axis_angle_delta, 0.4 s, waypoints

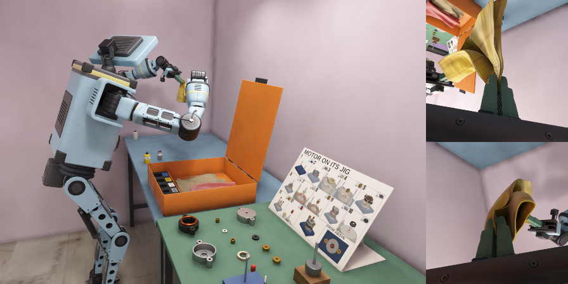R 546 -69 448, 42 81 -40, -89 46 -2, 3. L 575 181 467, 33 -78 -54, 92 39 0, 3. Base. Camera -284 -1569 642, 52 81 -28, 85 -53 5

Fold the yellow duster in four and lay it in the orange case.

right position: -0.4 -0.3 0.5; rotation: -0.88 0.43 0.20 15.4; gripper: 0.2
left position: 0.0 -0.3 -4.6; rotation: -0.16 -0.06 -0.99 6.1; gripper: 0.0
base: 0.0 0.0 0.0
